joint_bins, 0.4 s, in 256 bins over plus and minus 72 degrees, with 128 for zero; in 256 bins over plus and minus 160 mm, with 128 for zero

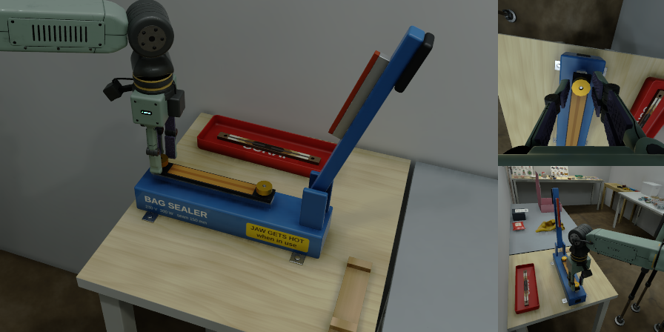R joints -27 112 93 102 69 82 -153, 676 -213 106, 0 0 -100, 99 -17 0, 35. Torso joints 617. Base. Camera -114 -377 736, 77 0 -63, 3 -100 3

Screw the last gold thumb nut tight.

128 129 129 128 126 127 114 38 128 128 128 128
